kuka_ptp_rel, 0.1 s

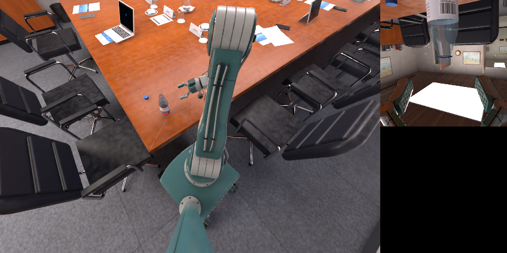R joints 53 32 121 -116 -81 26, 378 -183 176, 52 78 -34, -83 55 0, 70. Camera -13 109 713, 33 -32 -89, -69 -72 0

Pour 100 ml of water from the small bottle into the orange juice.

; hold
